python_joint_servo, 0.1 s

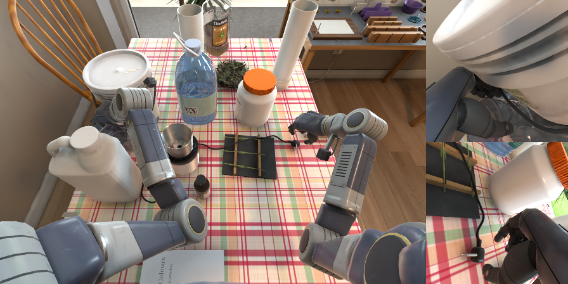R joints 30 19 -6 93 32 -85 -69, 502 -302 65, 18 -17 -97, 70 72 0, 24, tips 15 20 124, 15 74 125, 6 43 74, -10 40 66, -21 40 59. L joints -47 38 62 93 -65 -73 42, 520 311 112, 7 14 -99, -42 -89 -16, 47, tips 16 -19 127, 21 -78 127, 5 -85 126, -11 -95 124, -28 -106 101. Torso joints 560. Base. Head 0 57. Camera 103 -1 658, 54 0 -84, 0 -100 0
right.servo_j([0.530, 0.323, -0.110, 1.631, 0.560, -1.486, -1.212])
right.gripper.move(0.024)
right.move_thumb(0.015, 0.020, 0.124)
right.move_index(0.015, 0.074, 0.125)
right.move_middle(0.006, 0.043, 0.074)
right.move_ring(-0.010, 0.040, 0.066)
right.move_little(-0.021, 0.040, 0.059)
left.servo_j([-0.812, 0.659, 1.087, 1.619, -1.136, -1.282, 0.729])
left.gripper.move(0.047)
left.move_thumb(0.016, -0.019, 0.127)
left.move_index(0.021, -0.078, 0.127)
left.move_middle(0.005, -0.085, 0.126)
left.move_ring(-0.011, -0.095, 0.124)
left.move_little(-0.028, -0.106, 0.101)
torso.move(0.560)
base.move(0.000, 0.000, 0.000)
head.move(0.001, 1.001)

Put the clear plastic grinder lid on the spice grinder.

right.move_index(0.015, 0.075, 0.125)
left.servo_j([-0.808, 0.670, 1.079, 1.630, -1.143, -1.295, 0.711])
left.gripper.move(0.018)
left.move_thumb(0.015, -0.039, 0.119)
left.move_index(0.021, -0.069, 0.124)
left.move_middle(0.004, -0.073, 0.125)
left.move_ring(-0.012, -0.089, 0.124)
head.move(-0.002, 1.000)
